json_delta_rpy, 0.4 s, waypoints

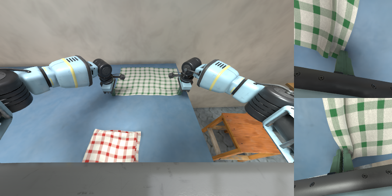R 621 -218 814, 4 1 -100, 100 0 4, 5. L 612 221 814, 5 1 -100, -100 -1 -5, 0. Base. Head 0 52. Camera 187 0 1307, 62 0 -78, 0 -100 0

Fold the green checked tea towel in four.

{"right": {"position": {"x": 1.2, "y": -1.0, "z": -3.0}, "rotation": {"roll": -0.1, "pitch": -0.1, "yaw": -0.1}, "grip": 0.00}, "left": {"position": {"x": 0.2, "y": 0.4, "z": -3.1}, "rotation": {"roll": 0.0, "pitch": 0.4, "yaw": 0.0}}, "head": {"pan": -0.1, "tilt": -0.1}}
